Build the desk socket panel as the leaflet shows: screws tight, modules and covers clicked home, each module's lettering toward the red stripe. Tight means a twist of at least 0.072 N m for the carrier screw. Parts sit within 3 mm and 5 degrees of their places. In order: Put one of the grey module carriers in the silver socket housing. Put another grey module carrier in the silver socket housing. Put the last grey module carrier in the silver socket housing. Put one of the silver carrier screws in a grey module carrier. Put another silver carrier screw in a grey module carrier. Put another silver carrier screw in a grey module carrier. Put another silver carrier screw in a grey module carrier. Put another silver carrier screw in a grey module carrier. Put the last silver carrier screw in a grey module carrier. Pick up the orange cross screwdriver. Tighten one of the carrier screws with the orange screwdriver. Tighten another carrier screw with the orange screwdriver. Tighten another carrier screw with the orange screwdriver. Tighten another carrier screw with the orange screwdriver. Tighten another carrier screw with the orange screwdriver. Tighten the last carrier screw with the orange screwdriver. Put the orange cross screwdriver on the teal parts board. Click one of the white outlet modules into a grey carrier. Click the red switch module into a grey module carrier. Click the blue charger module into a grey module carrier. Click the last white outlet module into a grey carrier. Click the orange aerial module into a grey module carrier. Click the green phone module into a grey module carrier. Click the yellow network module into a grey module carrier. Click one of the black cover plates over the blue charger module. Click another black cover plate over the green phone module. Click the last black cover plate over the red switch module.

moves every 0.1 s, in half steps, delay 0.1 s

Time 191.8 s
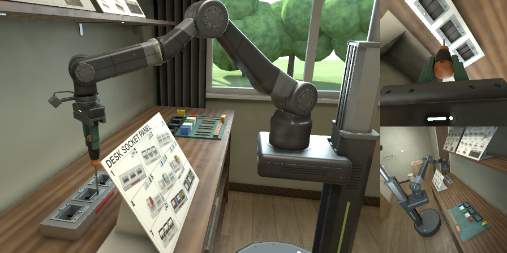C519 R427582448500600500428500569031e513491466

R503492500501408502500
R503498500500388500500
R501498502500384500500
R500498503500382500500
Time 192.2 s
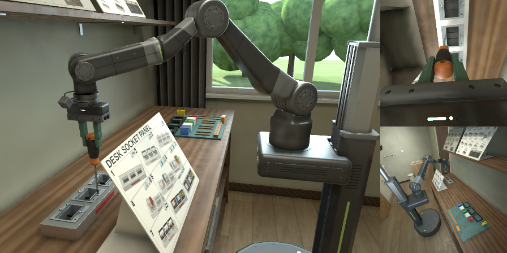C519 R427582448500600500400500510031e513491466

R501496502500382500500
R501498502500384500500
R501498502500384500500
R501498502500384500500
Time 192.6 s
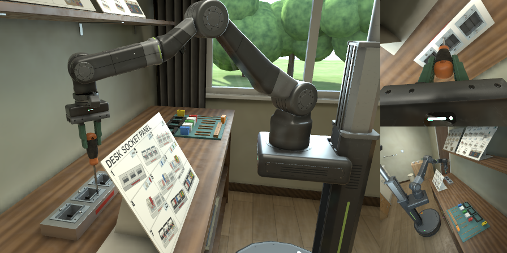C519 R427582448500600500430500429031e513491466

R503496500500384500500
R503496500500382500500
R503496500500382500500
R503498500500384500500
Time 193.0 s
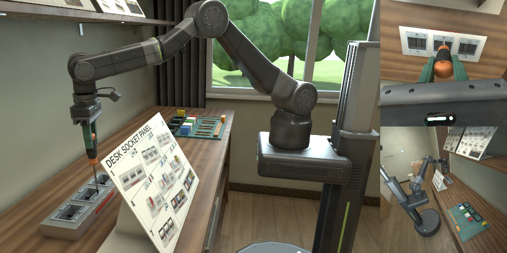C519 R427582448500600500511500401031e513492466

R503498500500384500500
R503498500500382500500
R503498500500382500500
R503498500500384500500
